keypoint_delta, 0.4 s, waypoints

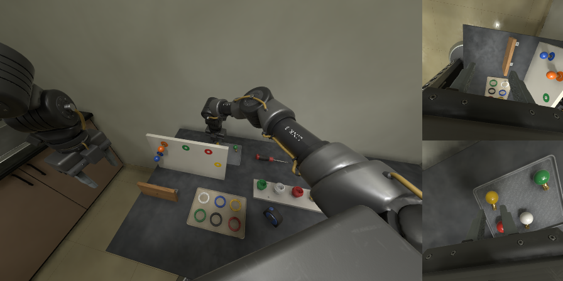R 36 612 614, 10 97 22, 92 0 -38, 28. L -313 353 226, 0 100 0, 30 0 95, 64. Base. Head -19 45. Camera 682, 0 70 71, 100 0 0

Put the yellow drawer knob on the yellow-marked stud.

R501551498500500500500501499 L500500500 B500500500
